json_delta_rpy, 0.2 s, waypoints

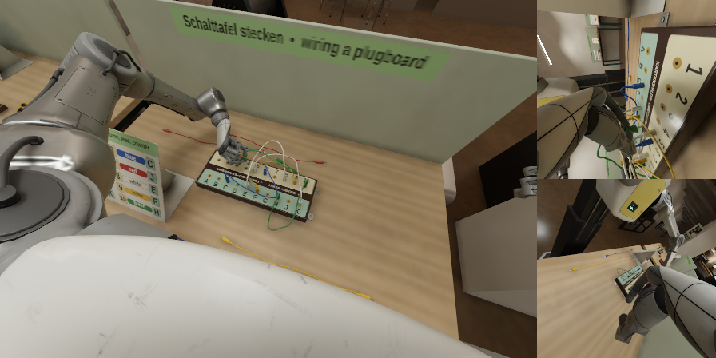R 445 -399 1151, 19 6 -98, -32 95 0, 12, tips 16 31 122, 18 71 124, 7 47 80, -11 44 72. L 511 247 903, -2 -83 -56, 100 -2 0, 0, tips 18 -39 122, 19 -60 123, 7 -49 67, -11 -47 61. Base. Head 19 59. Camera 119 21 1499, 48 17 -86, 32 -95 0

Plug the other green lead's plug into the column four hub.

{"right": {"position": {"x": 0.3, "y": 0.0, "z": -0.1}, "thumb": {"thumb_x": 0.3, "thumb_y": 0.0, "thumb_z": 0.0}, "index": {"index_x": -0.4, "index_y": -0.1, "index_z": -0.6}, "middle": {"middle_x": -0.1, "middle_y": 0.3, "middle_z": -0.6}, "ring": {"ring_x": 0.0, "ring_y": 0.0, "ring_z": 0.1}}, "left": {"position": {"x": -1.7, "y": 0.4, "z": -17.2}, "rotation": {"roll": -1.3, "pitch": 0.1, "yaw": 0.0}, "thumb": {"thumb_x": 0.0, "thumb_y": -13.8, "thumb_z": -5.6}, "index": {"index_x": 2.1, "index_y": 11.2, "index_z": -5.4}, "middle": {"middle_x": 0.0, "middle_y": 0.8, "middle_z": 0.7}, "ring": {"ring_x": 0.0, "ring_y": -0.1, "ring_z": 0.0}}}
